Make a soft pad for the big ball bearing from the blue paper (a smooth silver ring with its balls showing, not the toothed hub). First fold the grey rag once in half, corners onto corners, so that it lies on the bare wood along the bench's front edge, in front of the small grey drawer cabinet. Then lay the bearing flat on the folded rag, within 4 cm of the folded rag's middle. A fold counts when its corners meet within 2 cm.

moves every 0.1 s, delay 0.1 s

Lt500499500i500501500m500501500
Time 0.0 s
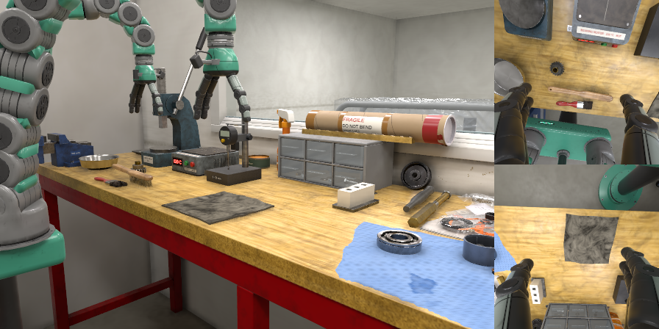C510 R485513490500600500425500566126t500425646i512574647m488574647e423432485 L414515605500600500575500434126t500575645i512426647m488426647e356435584

R501500500500501500500t500506500i500494500m500494500 L501501498500501500500t500494500i500506500m500506500
R501502501500503500500t500512500i500489500m500489500 L504503494500502500500t500488500i500512500m500512500
R503504501500506500500t500511500i500489500m500489500 L508505488500505500500t500488500i500512500m500512500
R505506502500509500500t500510499i500490499m500490499 L512507482500507500500t500490500i500511500m500511500
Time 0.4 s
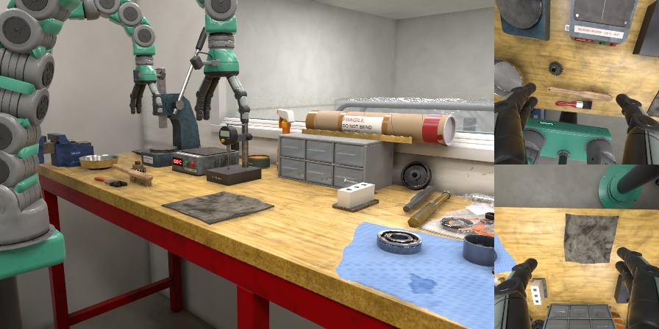C510 R486514491500600500427500568115t500434646i512565647m488565647e424433485 L415516603500600500574500432114t500566646i512435647m488435647e356435583

R507509503500513500500t500507500i500489500m500489500 L516510476500510499500t500493500i500511500m500511500
R508512503500517500500t500506500i500489500m500489500 L520512472500513499500t500495500i500511500m500511500
R510515503500519500500t500505500i500488500m500488500 L521512469500515499500t500495500i500511500m500511500
R512517505500519499500t500506500i500489500m500489500 L522513468500516499500t500494500i500511500m500511500
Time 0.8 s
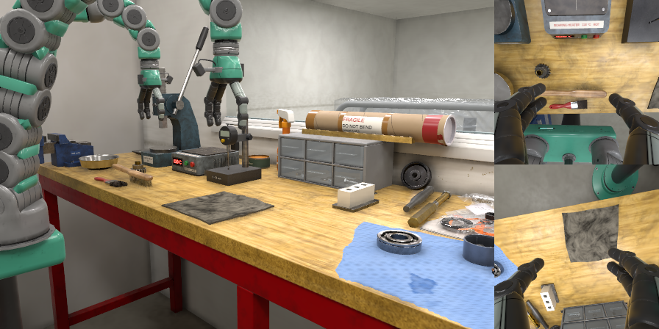C510 R489518492499600500443500582093t500443646i512553647m488553647e427434487 L423520593501600500562500421092t500557646i512448647m488448647e361437578

R513518506500519499500t500507500i500489500m500489500 L522512468500516498500t500493500i500511500m500511500
R513520505500519500500t500508500i500488500m500488500 L522512468499516498500t500492500i500512500m500512500
R513520505500520500500t500509500i500488500m500488500 L523513469499515499500t500491500i500512500m500512500
R514520506500520500500t500509500i500488500m500488500 L525513470500515499500t500491500i500512500m500512500
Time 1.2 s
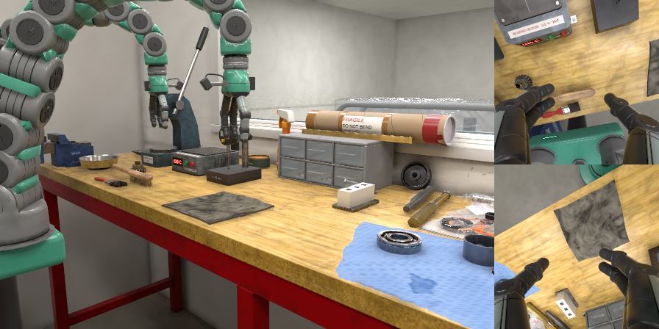C510 R494526494499600500468500595072t500451646i512539647m488539647e433439490 L432526579502600500541499409071t500549646i512461647m488461647e368441571

R514519506500519499500t500509500i500488500m500488500 L526513470500516498500t500491500i500512500m500512500
R513520506500519499500t500509500i500489500m500489500 L525513470500516498500t500491500i500511500m500511500
R512520506501519500500t500511500i500494500m500494500 L525513471500515499500t500489500i500506500m500506500
R512521505501520500500t500512500i500496500m500496500 L527514472500515499500t500488500i500504500m500504500
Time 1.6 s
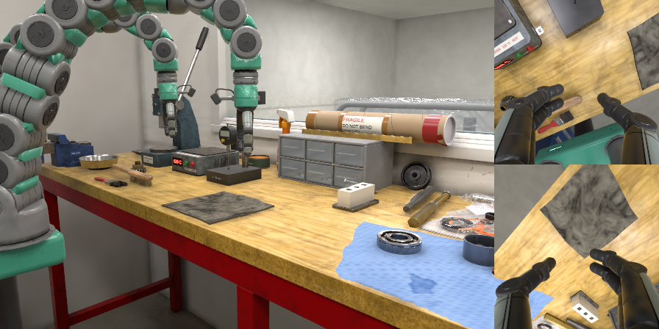C510 R500534497500600500496500600047t500461646i512526647m488526647e439444493 L443531567504600500520499402047t500539646i512474647m488474647e377447564

R512521505500520500500t500512500 L528513473499516498500t500487500
R512521506500519499500t500503499i500495499m500495499 L528513474499516498500t500496499i500504499m500504499
R512521506500519499500t500510496i500490497m500490497 L528514474500515499500t500490496i500510497m500510497
R511521505500519499500t500503500i500499500m500499500 L529512475500515498500t500497499i500502499m500502499
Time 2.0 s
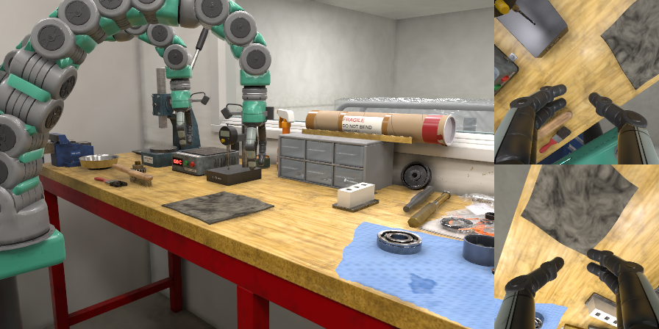C510 R505543499500600500525500597033t500472645i512522646m488522646e446450495 L455537555504600498497498400032t500527646i512478646m488478646e388454559

R510521505500519500500t500509498i500497499m500497499 L529514475500516499500i500497501m500497501
R509521505500519500500t500499501i500505501m500505501 L530514475499516498500t500501502
R509520505500520500500t500499501i500504501m500504501 L530517476499515498500
R508518504500520499500 L529519478500515498500
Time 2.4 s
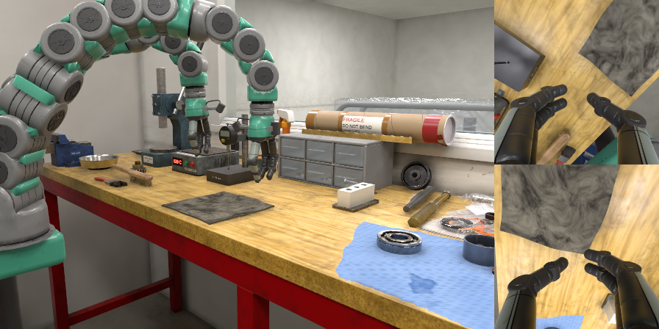C510 R509553501499600500551501586025t500478644i512520646m488520646e451456497 L467543544506600497474499403029t500524645i512478647m488478647e400465554

R507516504501519499500 L527522481500515499500
R505515504501519500500 L526525485499516499500
R504513503500519500500 L523527489499516498500
R503512502500519500500 L518526493500515498500e515526498
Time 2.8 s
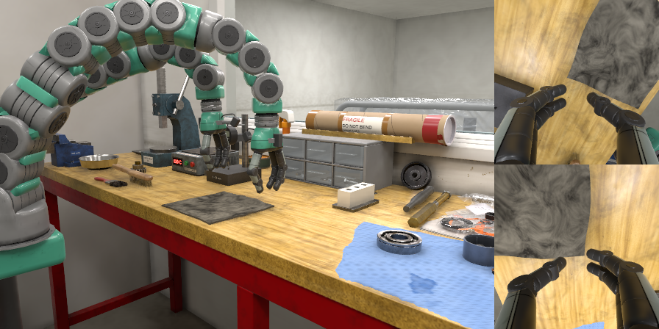C510 R512559503500600500573500568029t500476645i512523647m488523647e455460499 L479552537506600496453499412030t500524646i512477647m488477647e412480552

R502510502500517500500 L512525497500513499500e511521499
R502508502500514500500 L509519500500511499500
R502505502500511500500 L506515502500508499500
R501503501500507500500 L503511501500506499500
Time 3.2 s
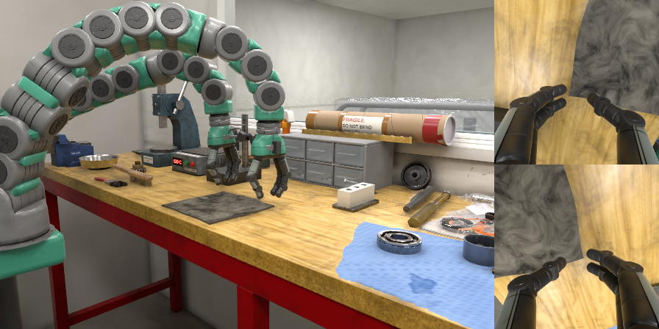C510 R513563504500600500587500549030t500476645i512523647m488523647e457463500 L484562536506600495438500422030t500524646i512477647m488477647e417491552

R500502500500503500500 L501506501
hold
hold
hold
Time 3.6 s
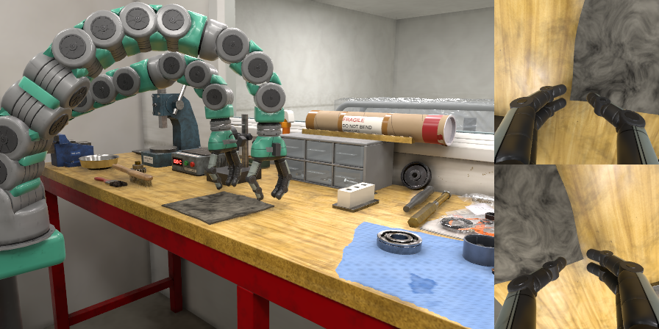C510 R513564504500600500589500545030t500476645i512523647m488523647e458464500 L484564536507600494435500424030t500524646i512477647m488477647e418492552

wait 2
R501502500 L501503501
R501505500500501499500 L501505501
R501506501 L501506501
R501505501 L501505501500501500500
